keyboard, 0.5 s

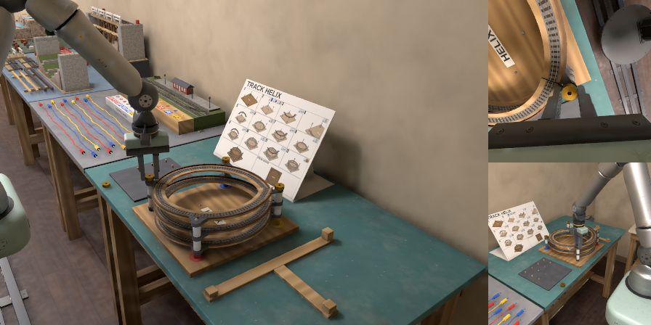R -244 564 1040, 0 100 0, -96 0 -28, 25. Base. Camera 691, 1 45 89, 100 -3 0

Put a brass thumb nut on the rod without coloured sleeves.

> d1 e55 x25
